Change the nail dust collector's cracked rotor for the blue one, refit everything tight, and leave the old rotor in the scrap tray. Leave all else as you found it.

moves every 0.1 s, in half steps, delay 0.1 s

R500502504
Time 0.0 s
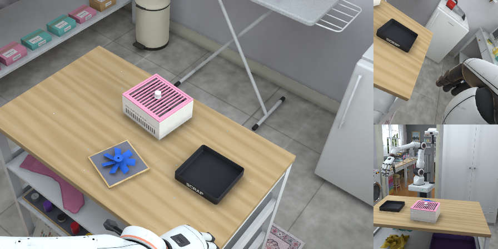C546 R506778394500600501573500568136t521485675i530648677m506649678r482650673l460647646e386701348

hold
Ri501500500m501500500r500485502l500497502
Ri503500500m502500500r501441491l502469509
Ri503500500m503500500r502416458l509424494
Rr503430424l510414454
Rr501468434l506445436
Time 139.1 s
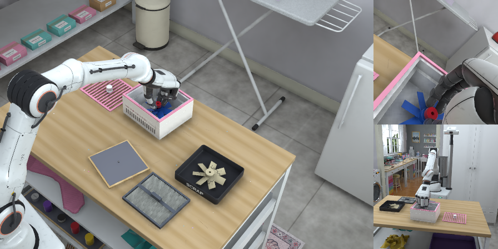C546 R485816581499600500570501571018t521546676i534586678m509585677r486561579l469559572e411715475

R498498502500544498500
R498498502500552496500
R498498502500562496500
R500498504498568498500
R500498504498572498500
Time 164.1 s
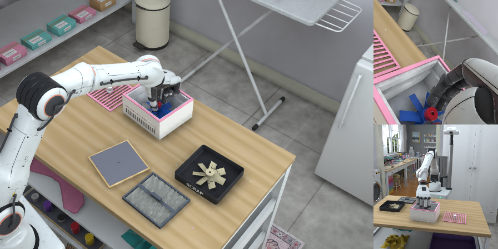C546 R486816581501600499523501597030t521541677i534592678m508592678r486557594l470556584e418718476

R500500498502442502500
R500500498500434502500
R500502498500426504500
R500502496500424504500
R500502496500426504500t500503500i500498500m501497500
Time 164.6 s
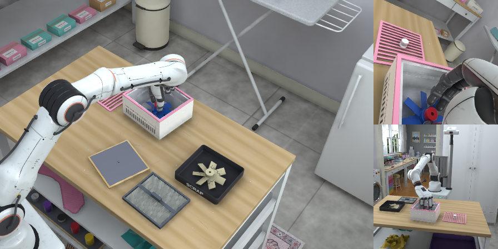C546 R486816581502600500459501591030t521541677i534592678m508592678r486557594l470556584e430730483

R500500498498440504500t500505500i500495500m501495500
R500502498498454504500t500505500m500495500
R498502496498460502500t500505500i500495500m500494500
R498502496498464502500t500499500i500498500m500495500
R498502498498478502500t500502499m500499499
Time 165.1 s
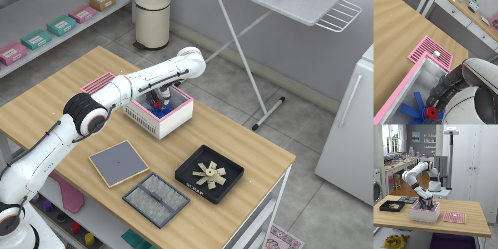C546 R486816582501600501423500563020t522545677i534587678m509586679r486557594l470556584e440750492

Rt500507498i499497499m500498498r500501498l500500498
Rt501513497i499495498m499497498r500500496l501500496
Rt501511497r500500496l501501496
Ri499494498m500495498r500500496l501501496
Rt501510497r500500496l501501496
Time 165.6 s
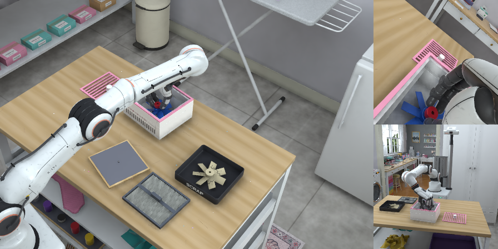C546 R486816581501600500421500561018t521547676i534587678m508586678r486557590l470556580e441754493

R496500496r500501496
Rt501512497i499493498r500501496l500501497
Rr500501496l500501497
R496500496r500501496l500501497
Rr500501496l500501497
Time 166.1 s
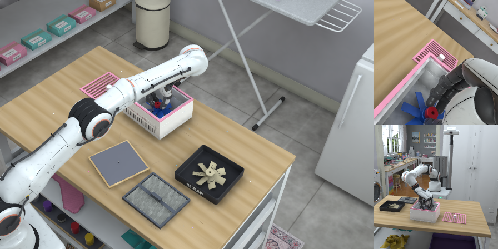C546 R486816581501600500421500561018t521547676i534586678m509585677r486558583l470558575e441753493

hold
R496500496500512500500r499502498l500501498
R496500496500530500500
R496500496500540500500
R498500496502548500500t504513497i499495499r500502499
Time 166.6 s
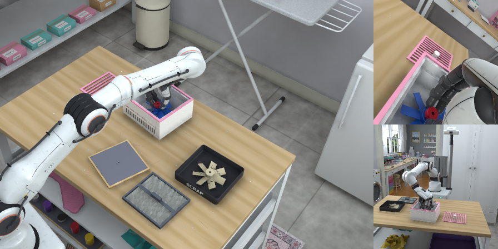C546 R486816581500600499431501572018t519546676i534585678m509586677r486560580l469559572e439747490

R498500496502560500500
R496500496502570498500
R496500498502574498500
R496498498504572498500
R496498498504566496500t505512497m499494498
